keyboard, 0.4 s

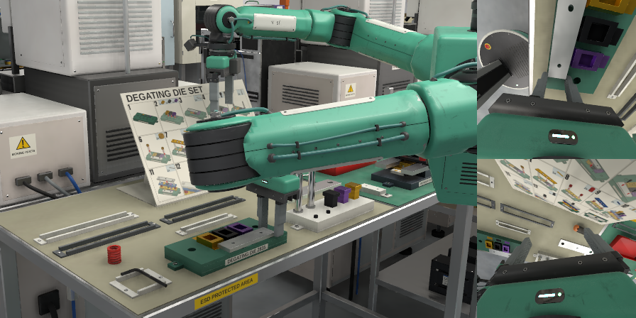R -39 278 1535, 1 100 0, 28 0 96, 110. L 74 483 1207, -1 100 1, -69 -2 73, 36. Base. Camera 522, 0 27 96, 100 -1 0

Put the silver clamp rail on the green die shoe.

L> a12 f1 s12 x10
